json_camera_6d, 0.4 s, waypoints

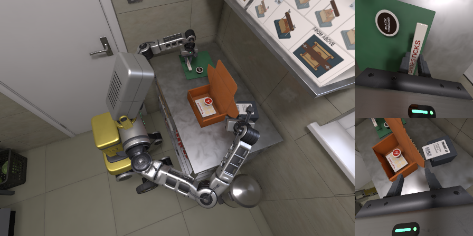R 278 5 820, 5 -29 96, 100 7 -3, 56. L 77 -406 1191, -1 44 90, -98 19 -10, 21. Base. Camera 933, 0 -47 -88
{"right": {"position": [0.278, 0.005, 0.820], "rotation": [0.058, -0.955, -0.291, 0.997, 0.072, -0.035], "gripper": 0.056}, "left": {"position": [0.077, -0.406, 1.191], "rotation": [0.215, 0.880, -0.424, -0.977, 0.190, -0.100], "gripper": 0.021}, "base": [0.000, 0.000, 0.000]}

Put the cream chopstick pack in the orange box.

{"right": {"position": [0.278, 0.005, 0.820], "rotation": [0.058, -0.955, -0.292, 0.997, 0.072, -0.035], "gripper": 0.056}, "left": {"position": [0.099, -0.302, 1.085], "rotation": [0.280, 0.866, -0.413, -0.960, 0.250, -0.126], "gripper": 0.000}, "base": [0.000, 0.000, 0.000]}
